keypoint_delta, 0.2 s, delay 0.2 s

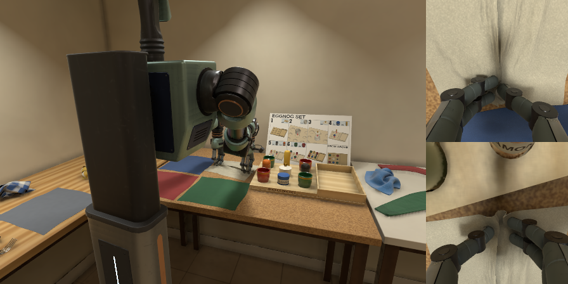R 170 492 1187, 0 100 0, -55 0 -84, 17, tips 0 -12 146, 12 21 147, -12 24 147. L 15 492 1291, 0 100 0, -55 0 -84, 0, tips 0 9 147, 12 -6 148, -12 -10 147. Base. Camera 510, -1 28 96, 100 2 0

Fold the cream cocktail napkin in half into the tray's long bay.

R500503500497500495506500509t500508500i500498500m500500500 L500504500497500496502500504t500496498i500505498m500506499 B500500500
